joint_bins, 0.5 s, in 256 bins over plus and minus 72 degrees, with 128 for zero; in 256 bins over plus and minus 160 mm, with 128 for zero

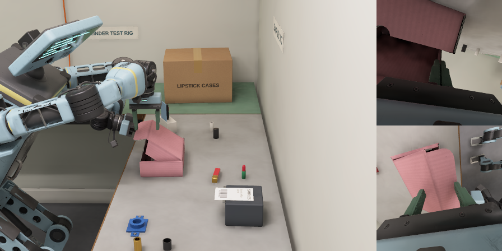R joints 141 12 -93 80 106 -93 -23, 538 -17 158, 0 0 -100, -100 -2 0, 67. L joints 129 25 -114 130 11 -102 117, 542 94 95, 96 5 -27, -6 100 -4, 2. Torso joints 309. Base. Camera 793 -1712 818, -6 93 -36, 100 5 -2

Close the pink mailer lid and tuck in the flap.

127 129 125 129 128 131 127 155 128 128 128 128 127 128 128 44 128 128 128 128
